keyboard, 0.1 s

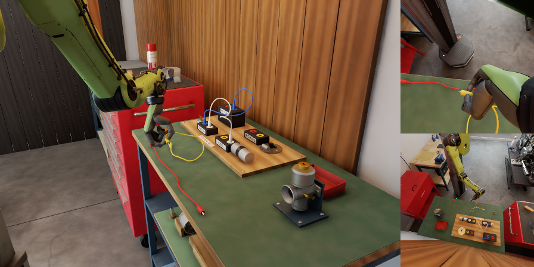R -118 417 947, 67 70 -25, -74 65 -15, 0, tips 17 36 105, 18 58 107, 6 45 63, -10 43 55. Base. Camera 518, -1 38 93, 100 3 0

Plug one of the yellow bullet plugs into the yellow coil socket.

> d12 r8 w3 i2 e2 l1 x1
